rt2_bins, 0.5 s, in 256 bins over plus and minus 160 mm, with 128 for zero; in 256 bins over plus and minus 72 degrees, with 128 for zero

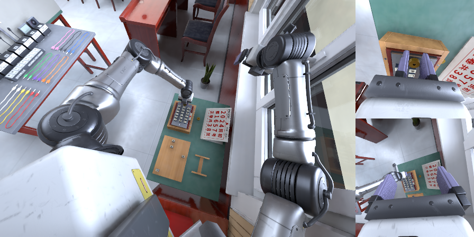R 633 206 518, 35 45 -82, 57 -80 -19, 94. L 479 390 101, 0 -1 -100, 66 -75 1, 27. Base. Head 57 68. Camera 191 48 875, 20 31 -93, 84 -54 0

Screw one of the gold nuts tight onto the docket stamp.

0 128 128 128 128 128 128 0 123 112 128 128 128 128 183 128 128 128 128 128
